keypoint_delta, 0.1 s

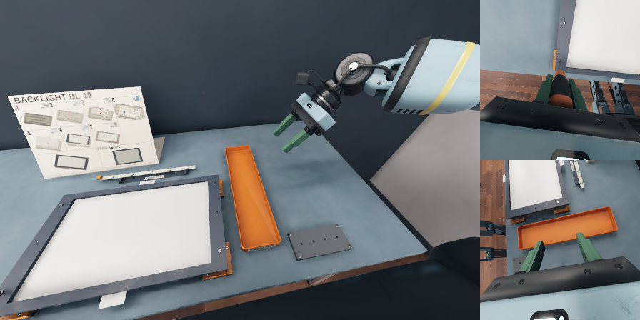R 119 276 361, -64 76 -11, -18 -1 98, 62. L -510 299 39, 0 100 1, 100 0 5, 29. Base. Head -10 45. Camera 491, 0 70 71, 100 0 0

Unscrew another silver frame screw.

R499501500501500501501500501 L501503499468500508532500492 B500500500
